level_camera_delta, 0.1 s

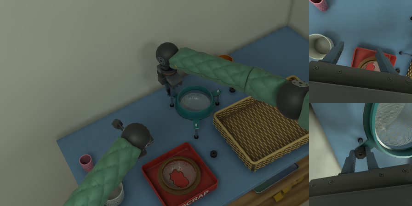R -43 1190 1042, 0 100 0, 54 0 -84, 25. L -171 1119 722, -14 91 39, 85 -9 51, 80. Camera 1288, -7 77 64, 100 9 0

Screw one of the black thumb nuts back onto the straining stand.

R500500499500520500475 L500500500500500500500
